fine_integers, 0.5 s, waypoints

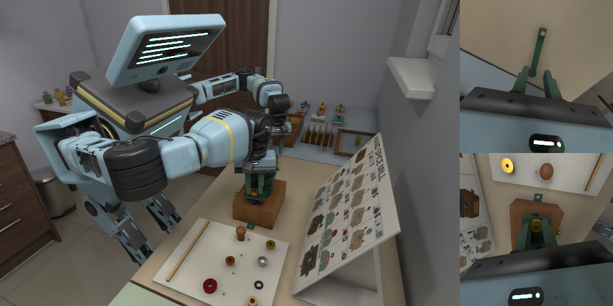R 509 -65 125, 0 4 -100, -93 -37 -2, 23. L 472 320 59, 0 0 -100, -94 -34 0, 30. Base. Camera 704 -645 577, -37 80 -48, 91 41 -3
50938,-6508,12473,-25716,17380,346,2330,47229,32004,5921,-25707,18045,-42,3036,0,0,0

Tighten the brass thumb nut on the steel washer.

50991,-6509,12365,-23862,19984,447,3830,47245,31998,5875,-25710,18051,-26,3037,3,-1,-1
